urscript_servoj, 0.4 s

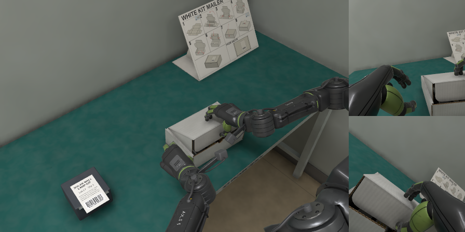R joints 62 21 -86 105 5 -84 85, 537 -13 119, 37 -1 -93, 93 0 37, 59, tips 15 10 125, 24 83 125, 6 84 126, -10 41 66, -21 39 60. L joints 43 67 -68 128 0 -45 110, 485 183 156, 42 -47 -78, -91 -22 -35, 36, tips 15 -21 125, 23 -72 126, 6 -73 125, -10 -40 66, -21 -39 60. Torso joints 429. Base. Camera -11 595 989, 55 -43 -71, -61 -79 0
servoj([1.0859, 0.3719, -1.4943, 1.8286, 0.0862, -1.4676, 1.4816]) # right
rq_move(99) # right
set_thumb([0.015, 0.010, 0.125]) # right
set_index([0.024, 0.083, 0.125]) # right
set_middle([0.006, 0.084, 0.126]) # right
set_ring([-0.010, 0.041, 0.066]) # right
set_little([-0.021, 0.039, 0.060]) # right
servoj([0.7428, 1.1635, -1.1844, 2.2280, 0.0016, -0.7883, 1.9134]) # left
rq_move(158) # left
set_thumb([0.015, -0.021, 0.125]) # left
set_index([0.023, -0.072, 0.126]) # left
set_middle([0.006, -0.073, 0.125]) # left
set_ring([-0.010, -0.040, 0.066]) # left
set_little([-0.021, -0.039, 0.060]) # left
set_torso([0.429])
set_base([0.000, 0.000, 0.0000])

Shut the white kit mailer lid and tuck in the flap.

servoj([1.0846, 0.3698, -1.4736, 1.8425, 0.2271, -1.5046, 1.4598]) # right
rq_move(143) # right
set_thumb([0.015, 0.018, 0.124]) # right
set_index([0.024, 0.076, 0.125]) # right
set_middle([0.006, 0.074, 0.124]) # right
set_ring([-0.010, 0.041, 0.062]) # right
set_little([-0.020, 0.039, 0.056]) # right
servoj([0.9708, 1.1851, -1.3190, 2.1519, 0.3505, -0.6565, 1.4598]) # left
set_index([0.023, -0.073, 0.126]) # left
set_middle([0.006, -0.073, 0.126]) # left
